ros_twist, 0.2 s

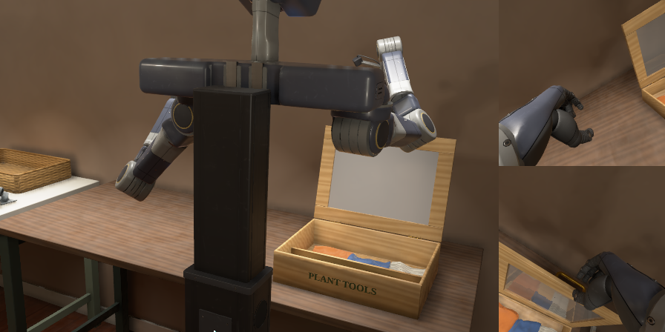R 660 -139 1283, -7 0 -100, 100 -2 -7, 23, tips 15 28 124, 21 66 125, 4 66 126, -13 66 122, -28 68 109. L 424 326 1177, 17 -17 -97, -98 1 -18, 27, tips 15 -18 124, 15 -77 125, 7 -44 75, -10 -40 66, -21 -39 60. Base. Camera -1013 -499 1538, 86 44 -25, 46 -89 2

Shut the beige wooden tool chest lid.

right_twist: {linear: {x: 0.024, y: -0.002, z: -0.012}, angular: {x: -0.01, y: 0.10, z: 0.01}}
right_gripper: {position: 0.023}
right_thumb: {thumb_x: 0.000, thumb_y: 0.000, thumb_z: 0.000}
right_index: {index_x: 0.000, index_y: 0.000, index_z: 0.000}
right_middle: {middle_x: 0.000, middle_y: 0.000, middle_z: 0.000}
right_ring: {ring_x: 0.000, ring_y: 0.000, ring_z: 0.000}
right_little: {little_x: 0.000, little_y: 0.000, little_z: 0.000}
left_twist: {linear: {x: 0.000, y: 0.000, z: 0.000}, angular: {x: 0.00, y: 0.00, z: 0.00}}
left_gripper: {position: 0.028}
left_thumb: {thumb_x: 0.000, thumb_y: 0.000, thumb_z: 0.000}
left_index: {index_x: 0.000, index_y: 0.000, index_z: 0.000}
left_middle: {middle_x: 0.000, middle_y: 0.000, middle_z: 0.000}
left_ring: {ring_x: 0.000, ring_y: 0.000, ring_z: 0.000}
left_little: {little_x: 0.000, little_y: 0.000, little_z: 0.000}
cmd_vel: {linear: {x: 0.000, y: 0.000}, angular: {z: 0.00}}
